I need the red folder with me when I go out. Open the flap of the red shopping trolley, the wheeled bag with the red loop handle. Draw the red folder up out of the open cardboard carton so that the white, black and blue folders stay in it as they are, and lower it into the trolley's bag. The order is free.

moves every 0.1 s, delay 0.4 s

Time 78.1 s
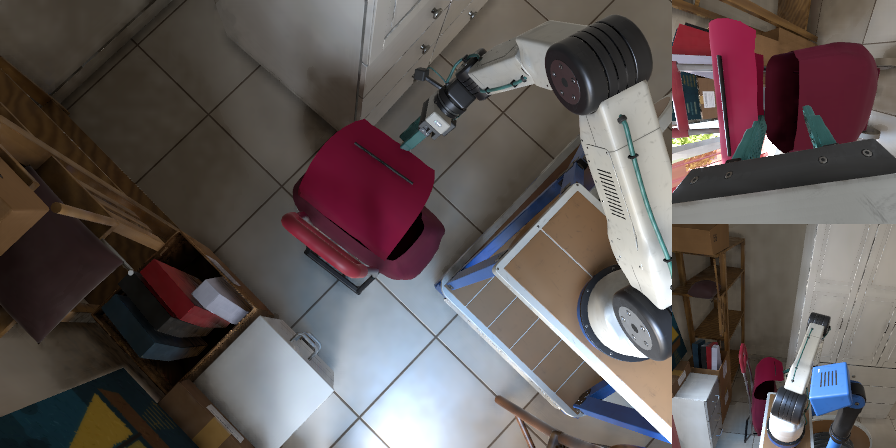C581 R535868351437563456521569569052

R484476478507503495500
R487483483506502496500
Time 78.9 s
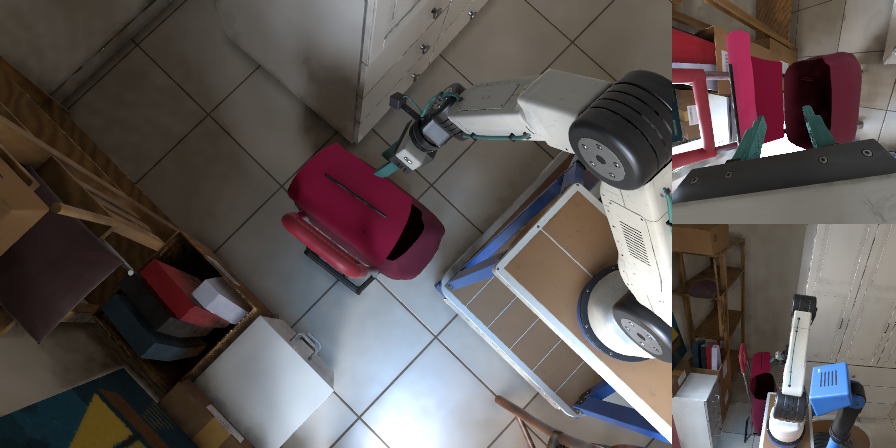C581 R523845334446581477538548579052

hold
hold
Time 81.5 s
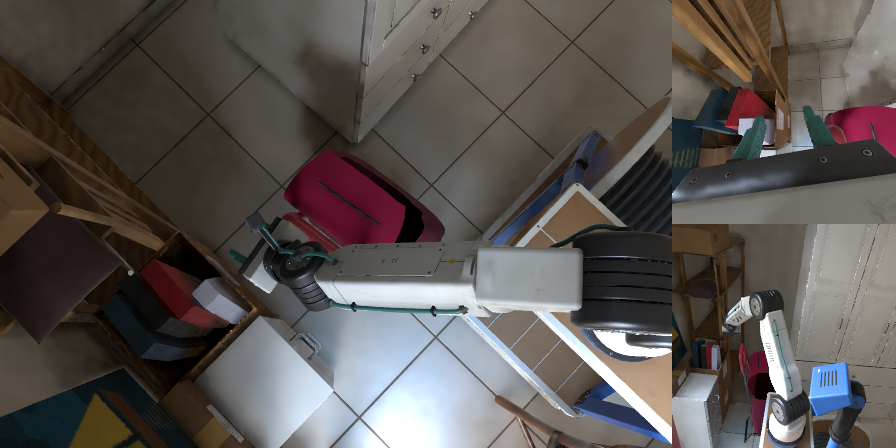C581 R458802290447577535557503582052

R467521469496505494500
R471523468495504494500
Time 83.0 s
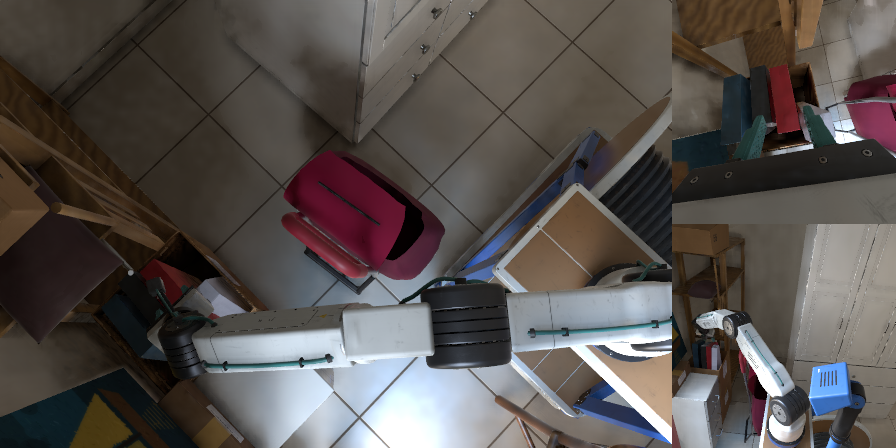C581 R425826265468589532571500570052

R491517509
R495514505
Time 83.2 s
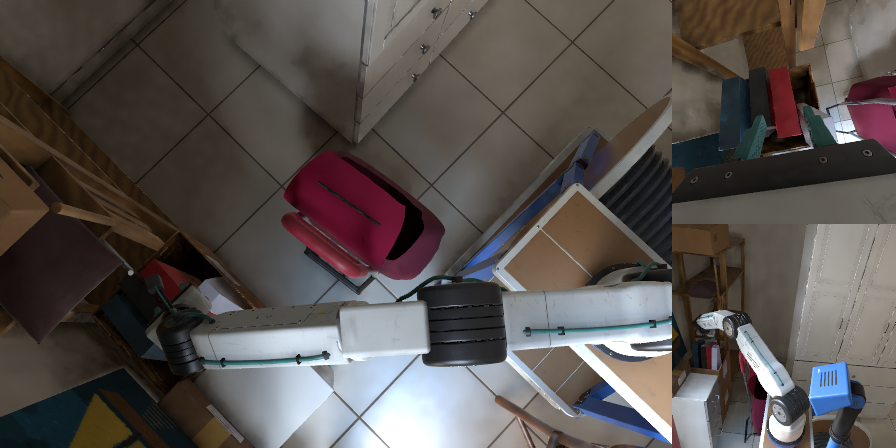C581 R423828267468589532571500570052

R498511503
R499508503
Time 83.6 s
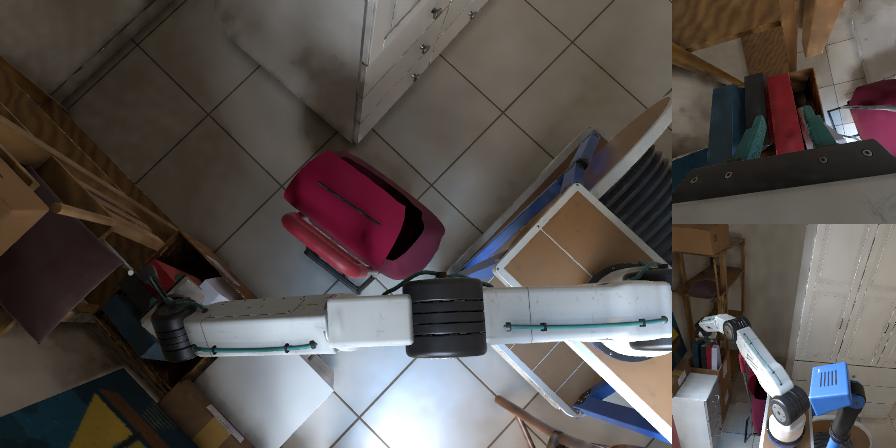C581 R419836272468589532571500570052

R504504503
R503506503
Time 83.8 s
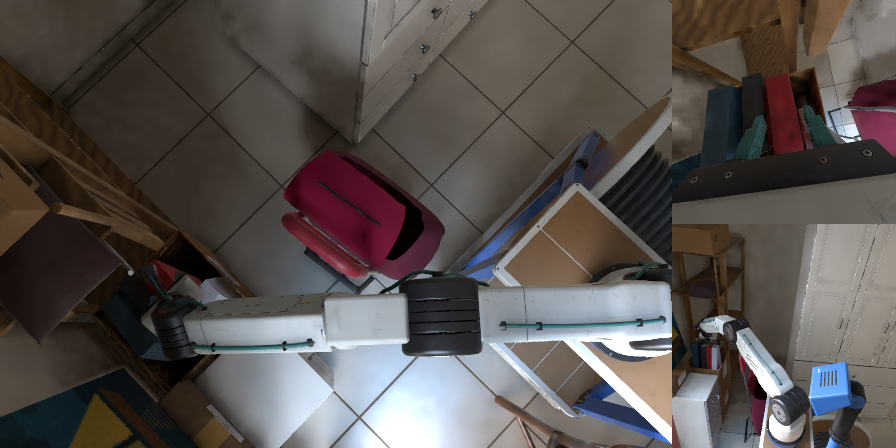C581 R418839272468589532571500570052

R501510501
R500510500
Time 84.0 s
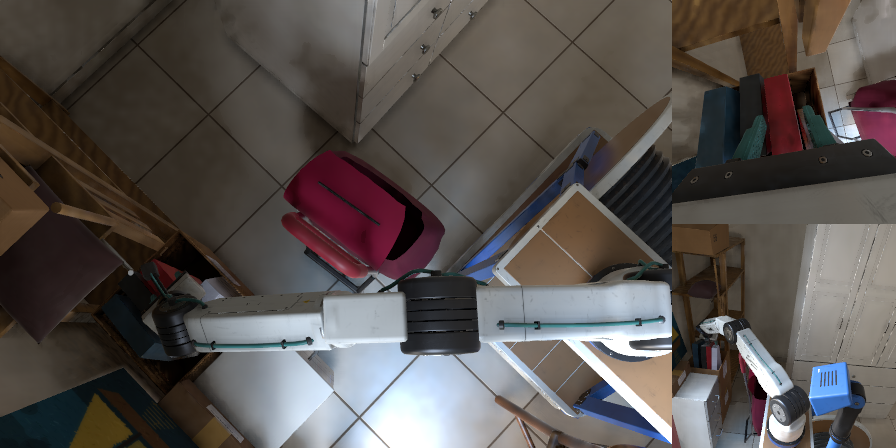C581 R418840273468589532571500570052

R500508499
R500505499
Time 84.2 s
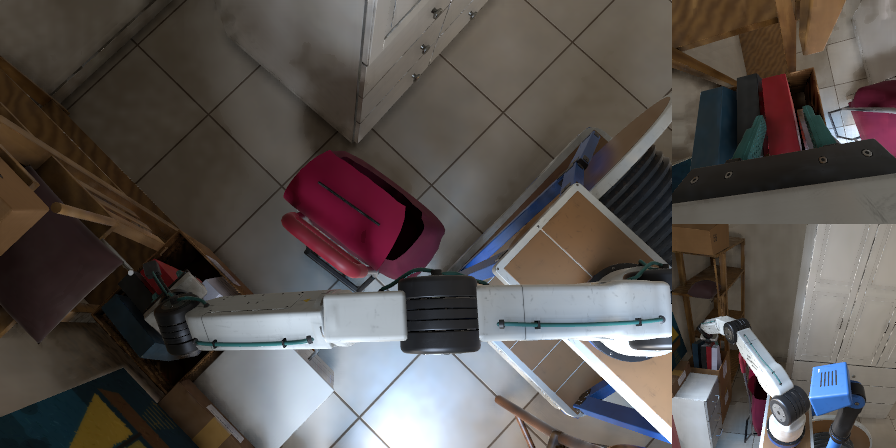C581 R419841274468589532571500570052

hold
hold
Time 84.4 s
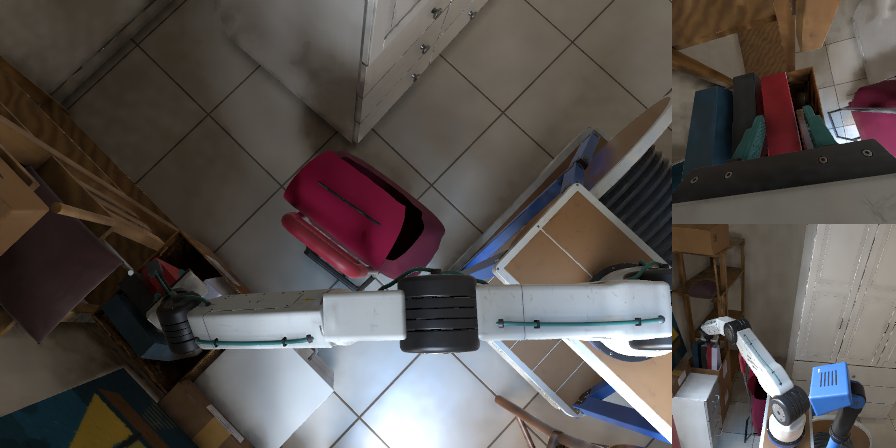C581 R419844274468589532571500570052

R500500500500500500460
R500500500500500500460
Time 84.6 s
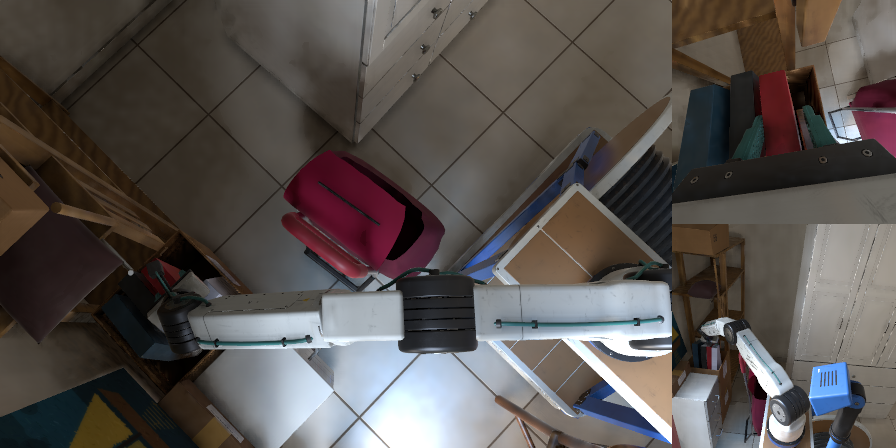C581 R419845274468589532571500570052

R500500500500500500460
hold
R500500500500500500460
hold
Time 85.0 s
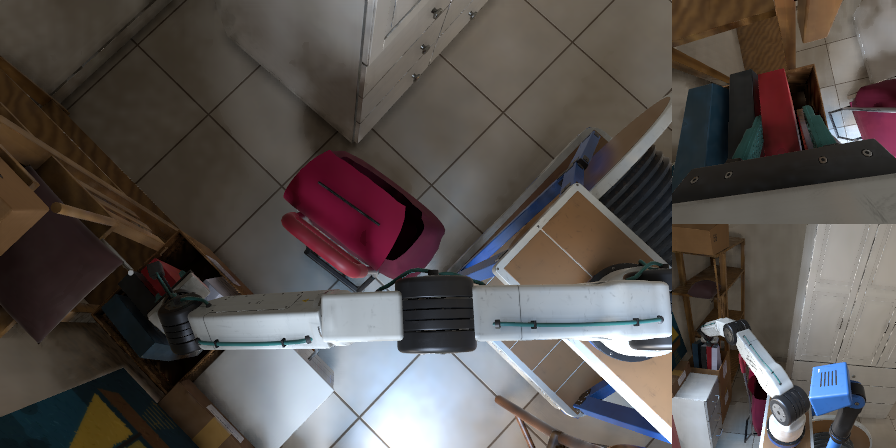C581 R419846274468589532571500570052

R501499500
R501494497
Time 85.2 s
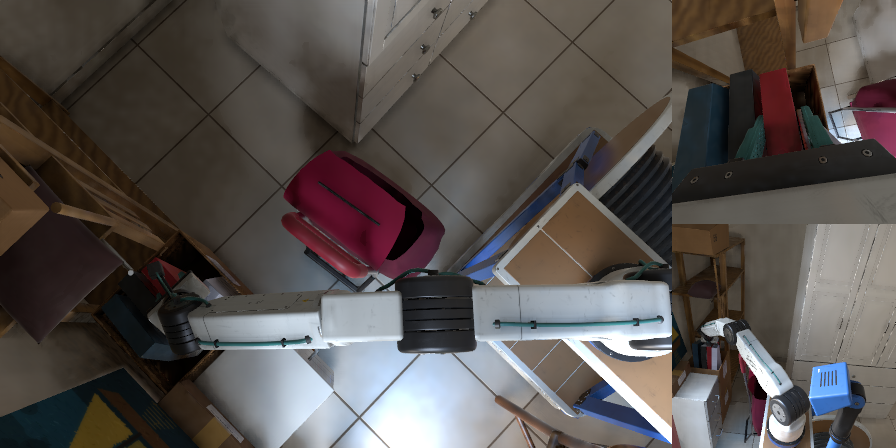C581 R419846274468589532571500570040

R501489494
R501482492
R503477491
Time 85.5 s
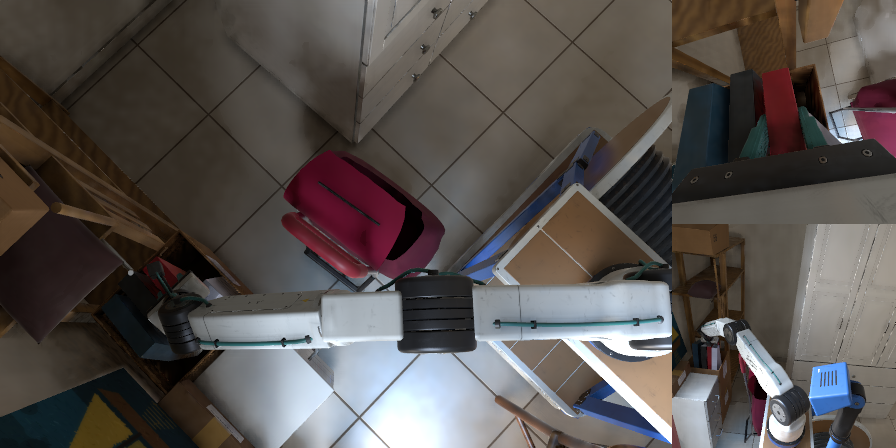C581 R419846274467589532571501571040

R507473490501500501500
R509468491
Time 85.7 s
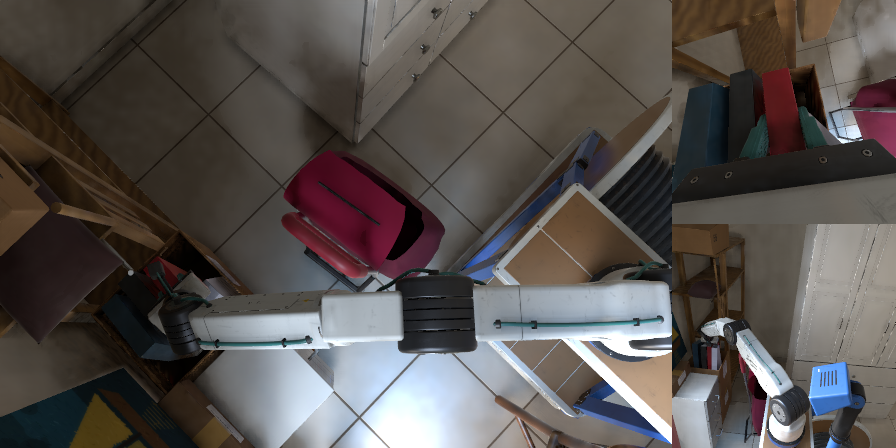C581 R419845273468589532571500570040

R511461490502500502500
R512454488503500503500
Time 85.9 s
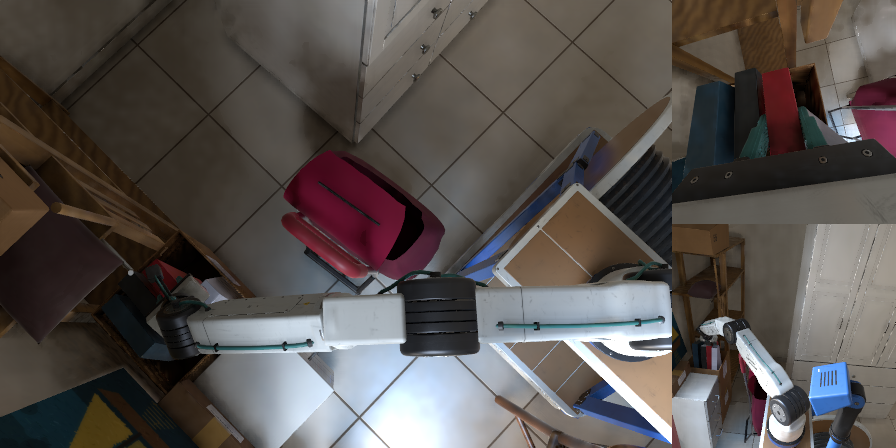C581 R419842272468589532571500570040

R512450486503500503500
R512449488503500503500
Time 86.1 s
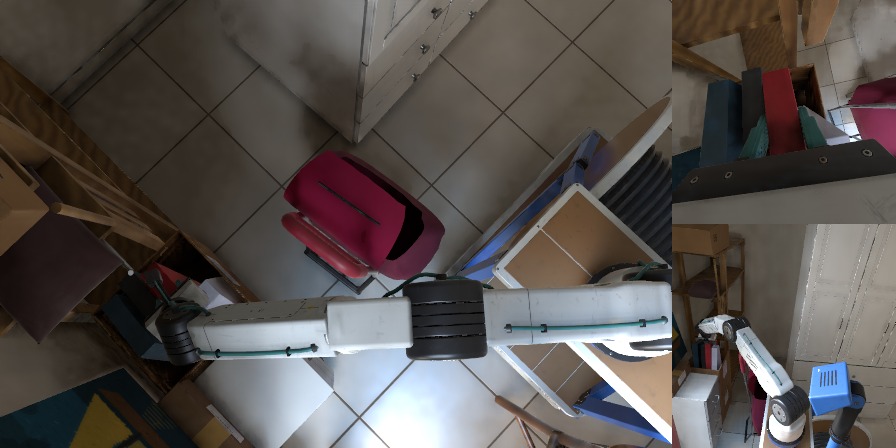C581 R421836269467589533571500571040

R513448487503500504500
R513448486503500504500
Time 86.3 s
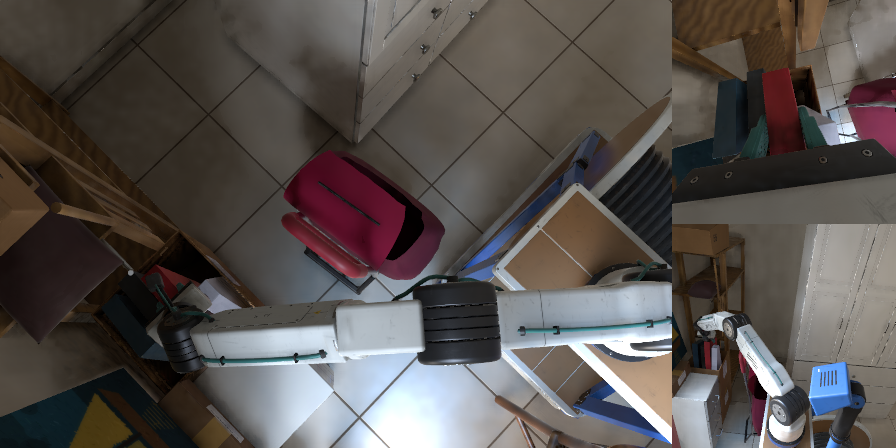C581 R423828268466588534571500570040

R513448488503500504500
R512448488502500503500
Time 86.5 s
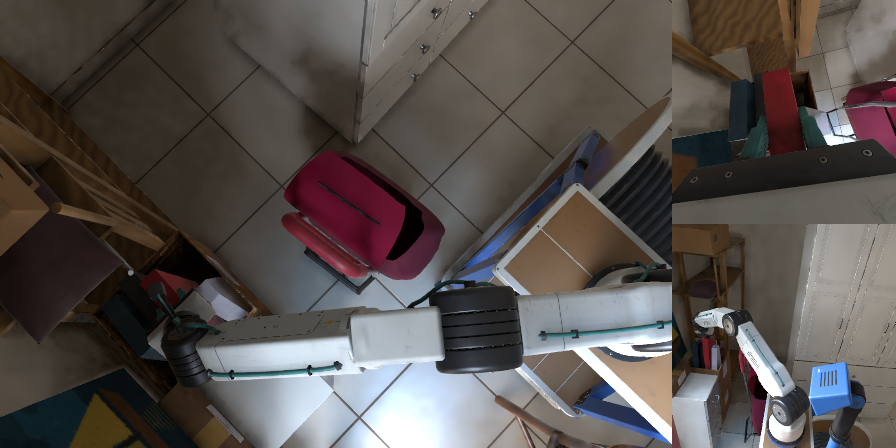C581 R426817264464586536571499571040

R511447488502500502500
R510448489502500502500
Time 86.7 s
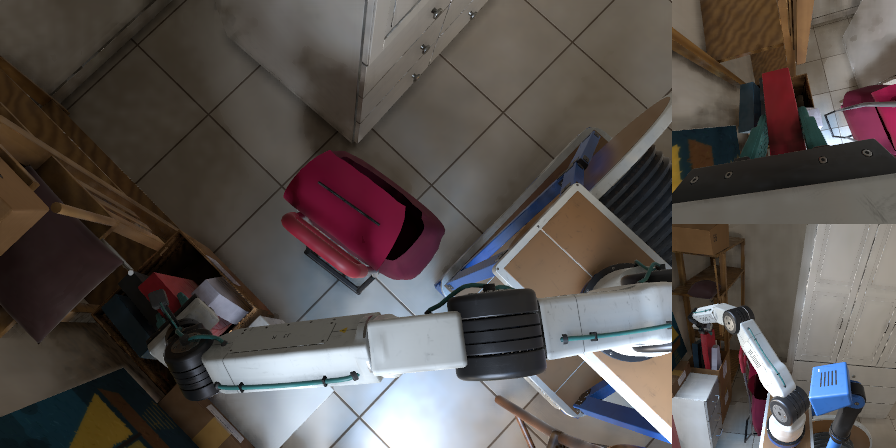C581 R429806261462584539571500571040

R511447489501500503500
R511448489
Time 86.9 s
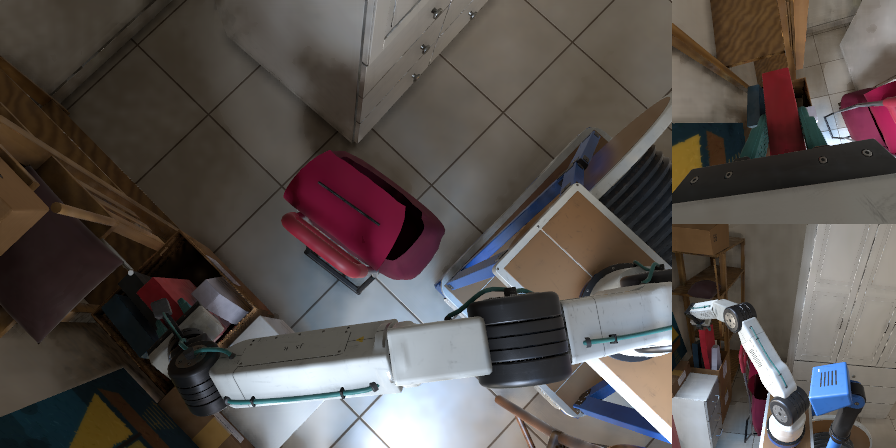C581 R432794259460582541571500571040

R511448488
R511449488
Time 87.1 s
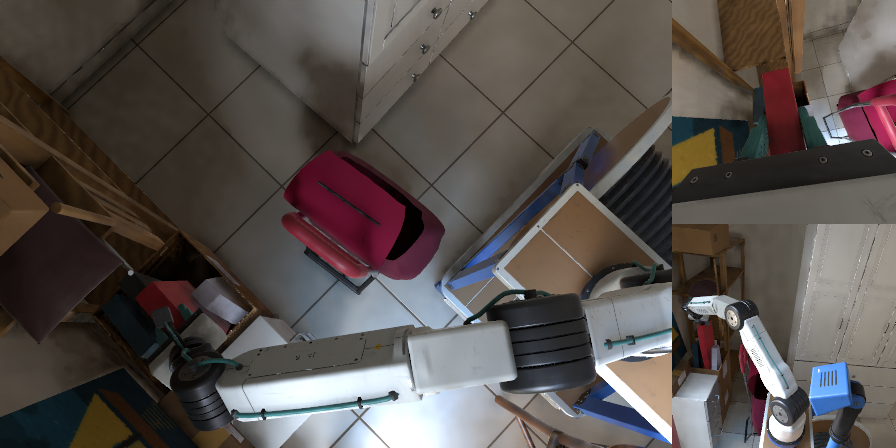C581 R434783256459581542571499571040

R512448488499500500500
R512449487498500499500
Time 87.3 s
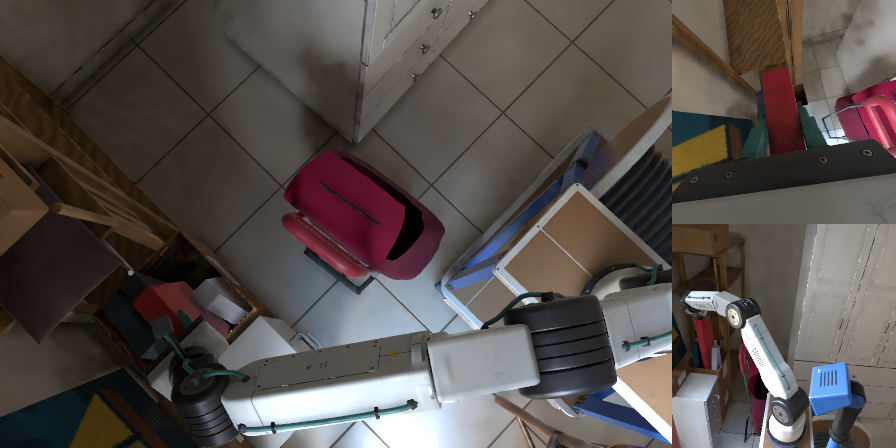C581 R437771253458580542571500571040

R513449487499500499500
R513450488499500500500
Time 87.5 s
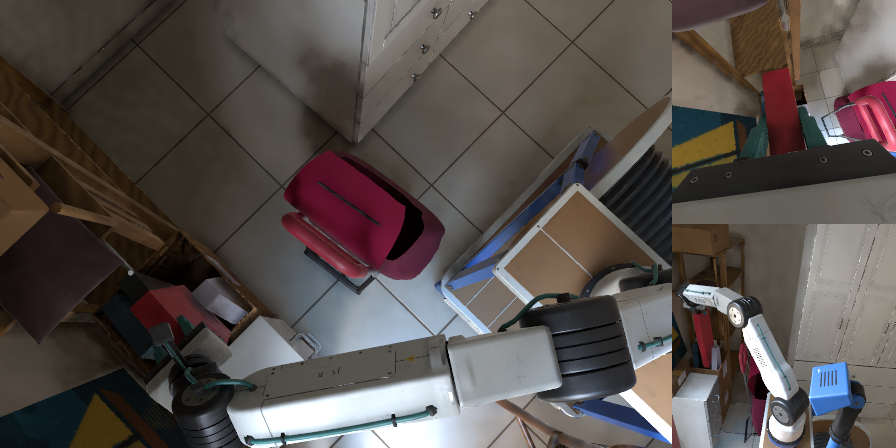C581 R439760251458580542571500571040

R515450492497498499500
R517450499497496499500
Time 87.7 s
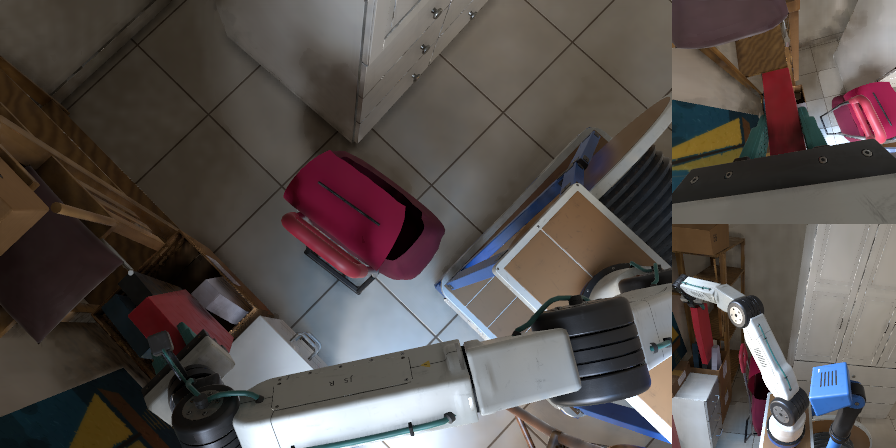C581 R442748248459581542571500571040

R520455511497494499500
R523461522496491499500
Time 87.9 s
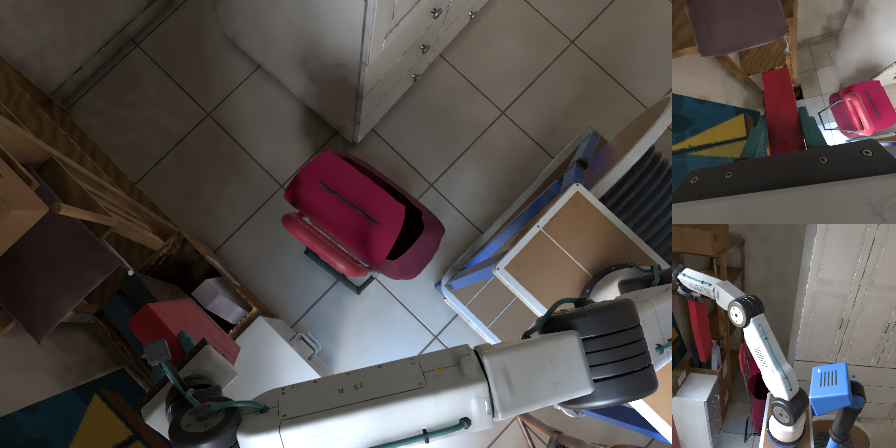C581 R445737245461582541571499570040

R525466531497490499500
R526470535498490500500
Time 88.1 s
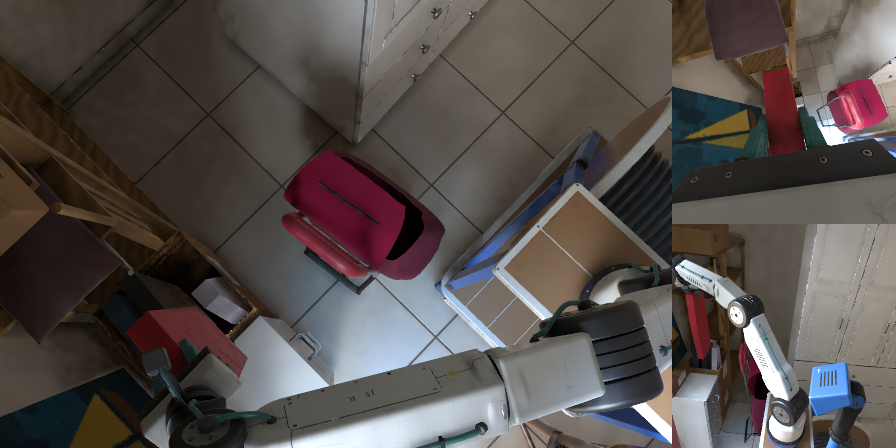C581 R449726243462584538570500571040

R528474537499490501500
R530476538500490501500
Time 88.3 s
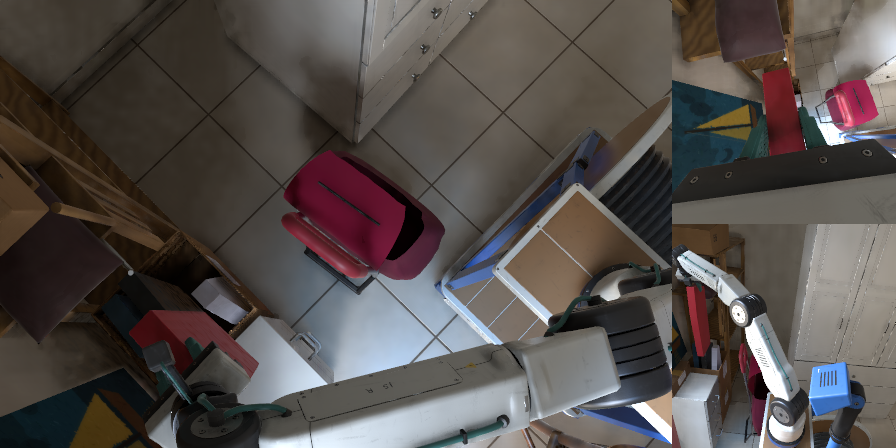C581 R453716245461586534567500575040

R531480538500492501500
R532484539501494501500
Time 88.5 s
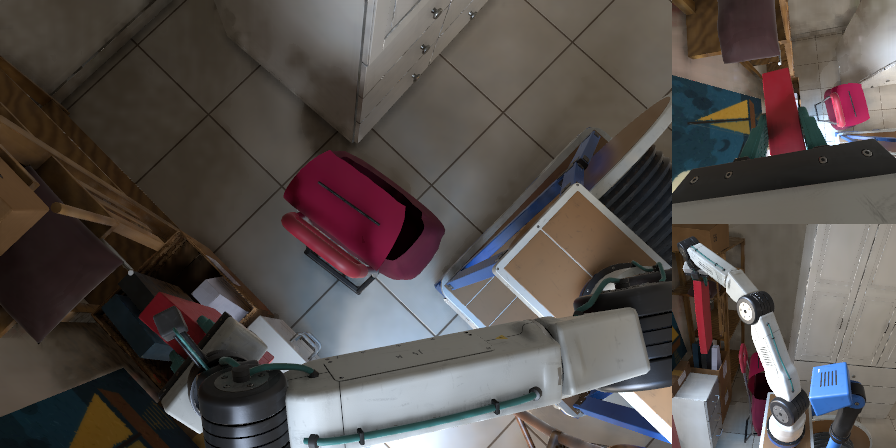C581 R459708251460587528560502580040

R533487540502495501500
R533491541503497500500
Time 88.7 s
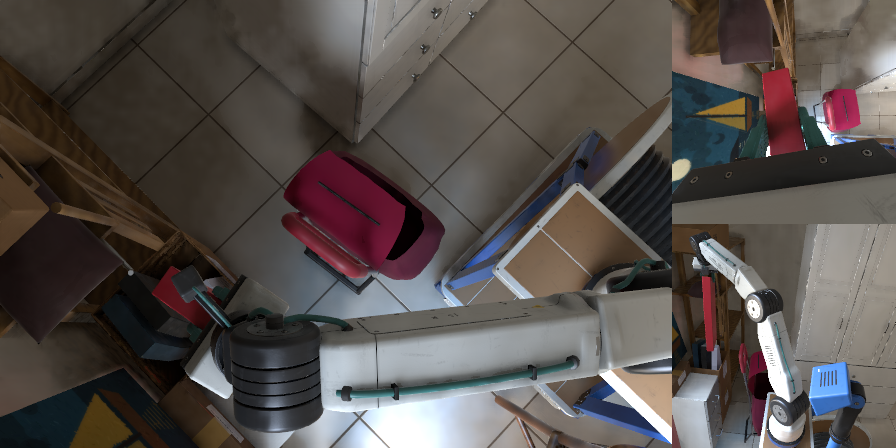C581 R465703260457587524554504584040

R533496542503499500500
R534500542502500500500
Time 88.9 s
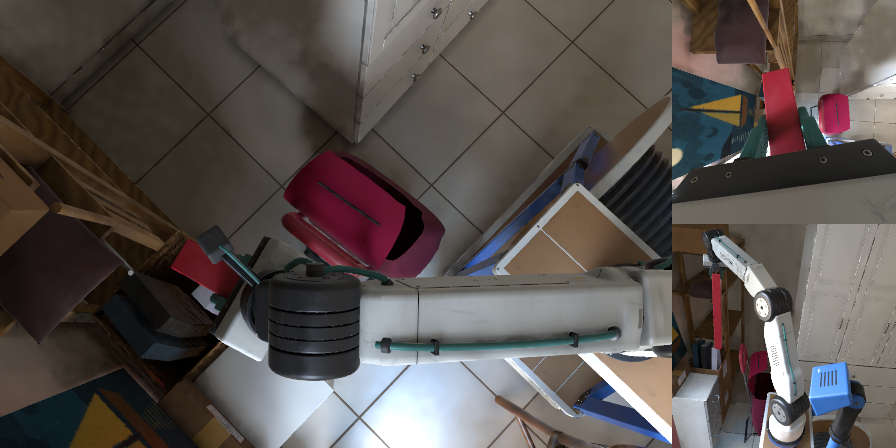C581 R472699268455587520548504588040

R533503543502502500500
R532506543502504499500
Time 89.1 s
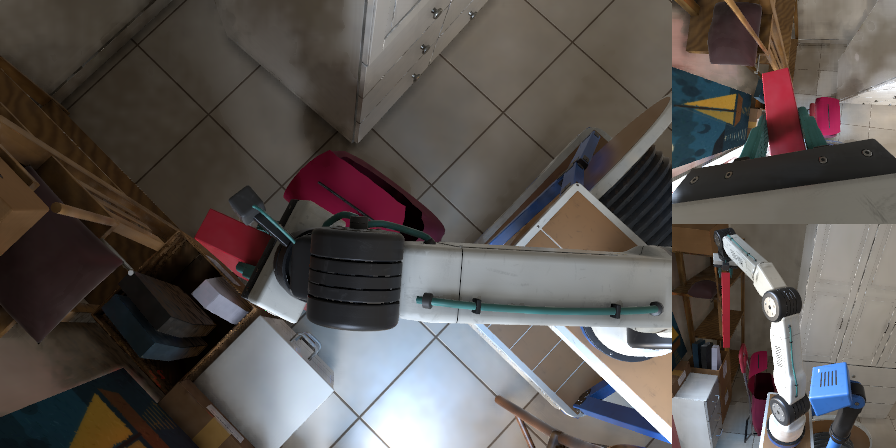C581 R479696277454586520544503590040

R531510543501505499500
R530513543500506499500
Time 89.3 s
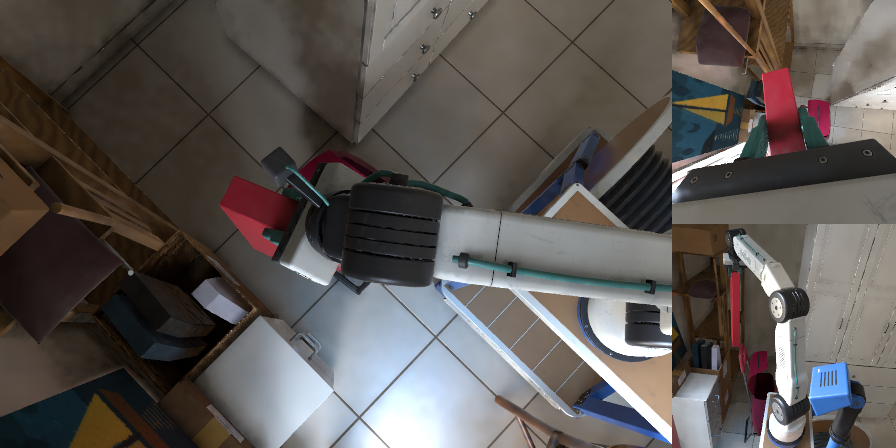C581 R486695287453586522543501590040

R529516543500507499500
R527520541499508500500
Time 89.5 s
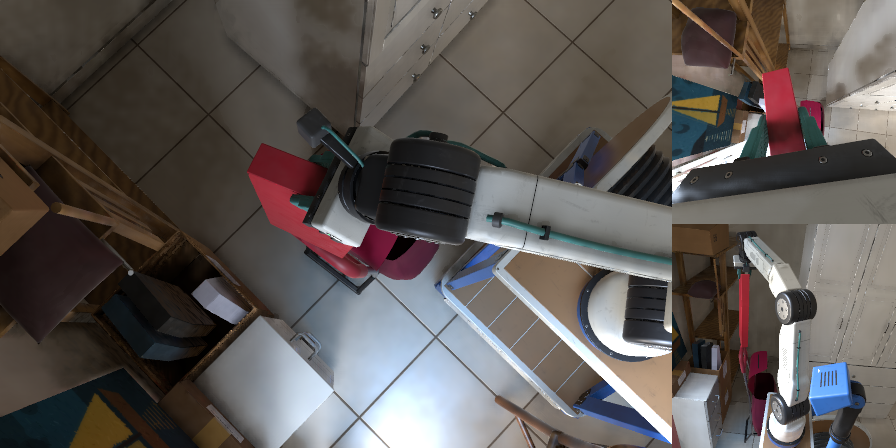C581 R494696296453585523544500590040

R525522538499508500500
R521523534499507499500
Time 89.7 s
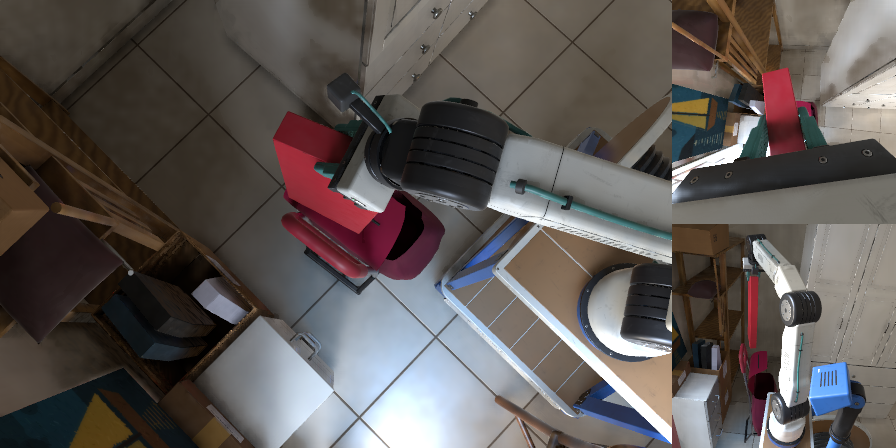C581 R501698306455585526547499588040

R516518524499506499500
R510512515500504500500
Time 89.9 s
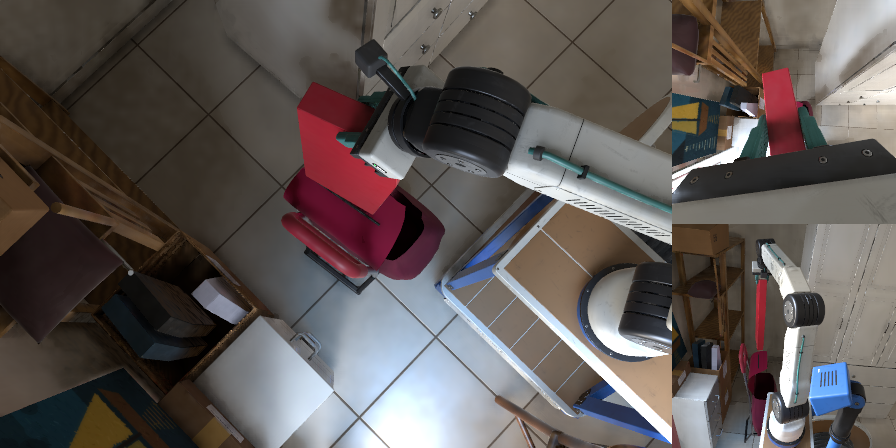C581 R507702316456586528551499586040

R504505507500502500500
R501501502
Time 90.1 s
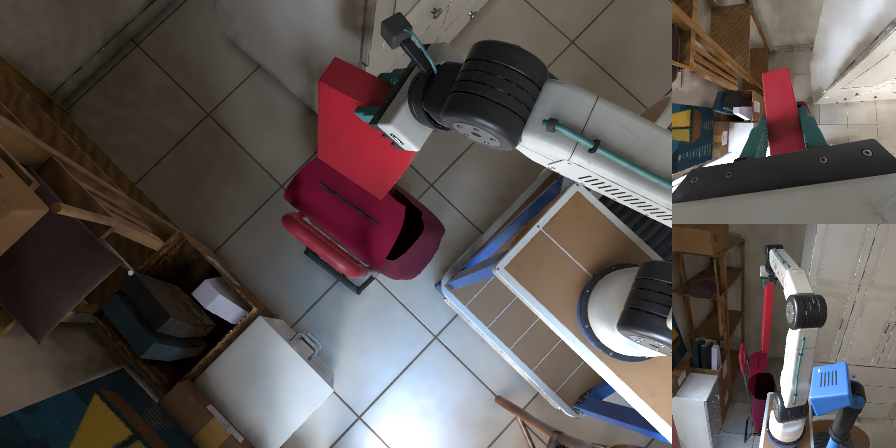C581 R513707325457585530557500582040

hold
hold
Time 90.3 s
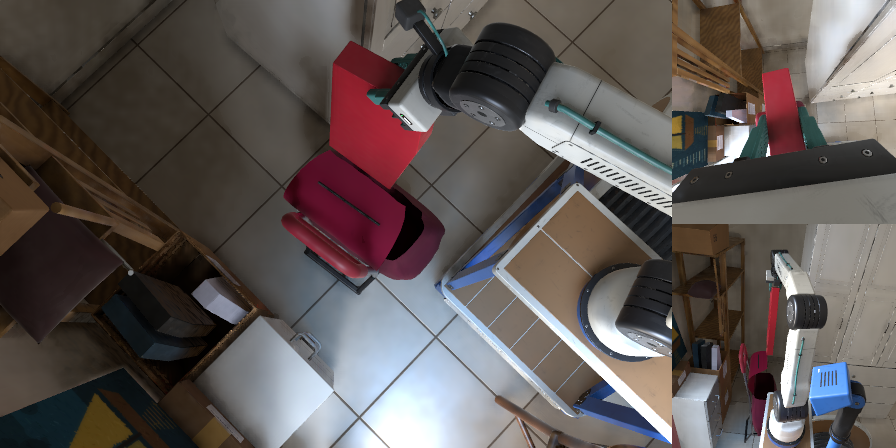C581 R517712331459586531560500580040

R504505505500501500500
R507513511500503500500
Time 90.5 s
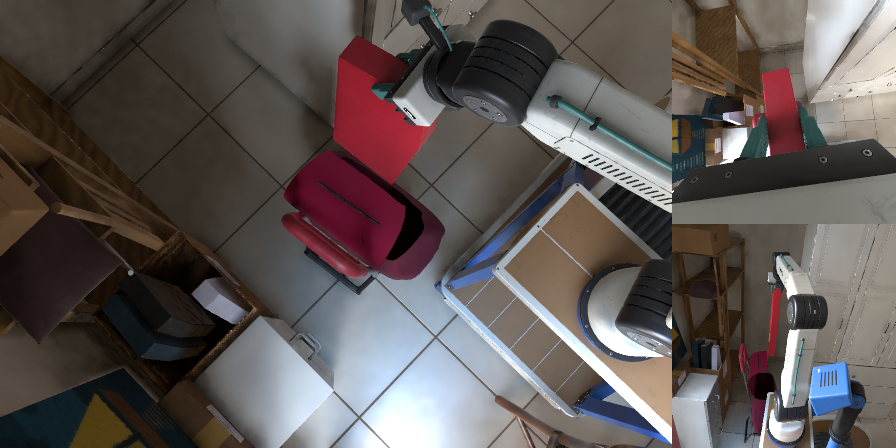C581 R518714332459586532562500579040

R511523518499504500500
R513532523498505500500
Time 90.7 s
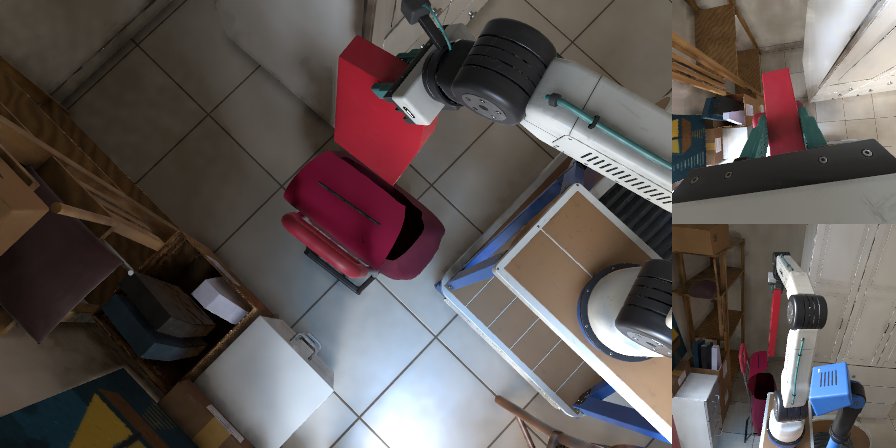C581 R518714332460586531562500579040

R514539524499506500500
R513544520499506500500
